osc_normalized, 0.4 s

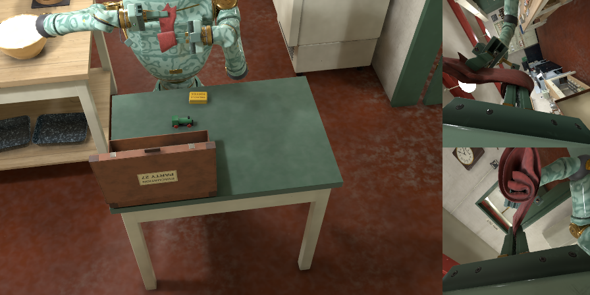R 438 -11 544, -1 100 -1, -44 -1 -90, 4. L 498 -9 488, 0 -100 0, 56 0 -83, 4. Base. Camera 1883 31 1542, -64 6 -77, 12 99 -2

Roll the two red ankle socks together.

[0.092, -0.002, 0.072, -0.001, 0.274, -0.007, 1.00, 0.002, -0.002, -0.006, -0.003, 0.303, 0.003, 1.00, 0.000, 0.000, 0.000]
